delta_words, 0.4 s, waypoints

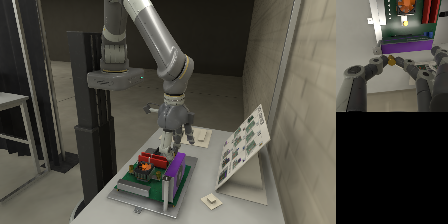R 28 353 585, 2 100 6, 44 -6 89, 13, tips 0 -20 176, 30 95 176, 0 16 178, -30 102 174. Base. Camera 566, 1 34 94, 100 -3 0

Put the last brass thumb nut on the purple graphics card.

R left 15 down 22 near 41 ccw 8 close 12t500507497m500491497r500506496 B500500500
